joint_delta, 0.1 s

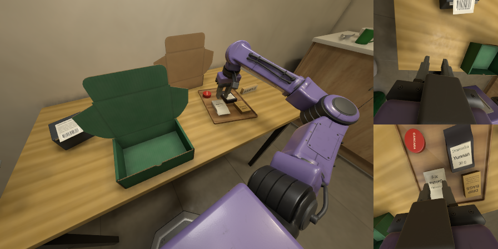R joints 153 80 43 97 -45 -117 75, 477 -488 83, 16 -6 -98, -38 -93 -1, 32. L joints 167 56 36 104 -15 -102 58, 455 278 181, 15 -22 -96, -11 -97 21, 32. Torso joints 495. Base. Head -33 47. Camera 117 -43 450, 57 -37 -73, -54 -84 0

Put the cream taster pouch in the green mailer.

R497507498508490507499500 B500500500
